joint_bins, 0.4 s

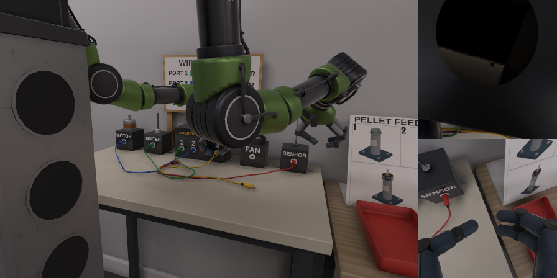R joints 36 -1 110 42 -93 65, 504 -420 133, 48 -23 -85, -27 -96 11, 24, tips 0 -21 129, 12 21 131, -12 20 131. L joints -25 21 70 32 -64 118, 576 -65 37, 8 2 -100, 20 -98 -1, 25, tips 0 21 130, 12 -20 131, -12 -20 131. Torso joints 691. Base. Camera -303 -366 312, 91 34 -22, 35 -93 2

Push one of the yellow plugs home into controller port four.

128 128 128 128 128 128 49 128 128 128 128 128 128 128 128 128 118 100 181 111 131 133 50 128 128 128 128 128 128 128 128 128 128 128 128 128
